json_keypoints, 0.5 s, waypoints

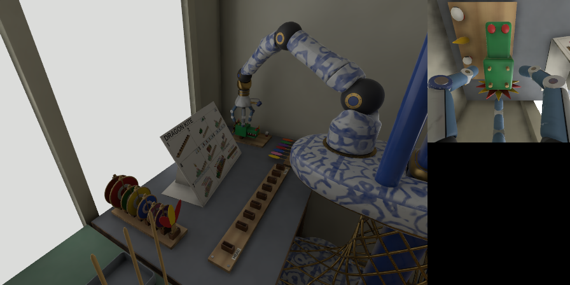R 603 -183 116, 3 0 -100, 39 92 1, 81, tips 0 -49 147, 42 24 147, -42 24 147. Base. Camera -22 799 592, 58 -67 -46, -77 -63 -4
{"arm": {"points": [599.7, -182.8, 236.3, 583.2, -229.3, 115.7, 622.9, -136.0, 117.0], "thumb": [0.0, -48.9, 146.7], "index": [42.0, 24.4, 146.7], "middle": [-42.0, 24.3, 146.7]}, "base": [0.0, 0.0, 0.000]}

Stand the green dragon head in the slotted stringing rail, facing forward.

{"arm": {"points": [599.2, -182.8, 209.7, 583.0, -229.3, 89.1, 622.7, -135.9, 90.5], "thumb": [0.0, -48.3, 146.8], "index": [42.2, 24.3, 145.9], "middle": [-42.2, 24.3, 145.9]}}
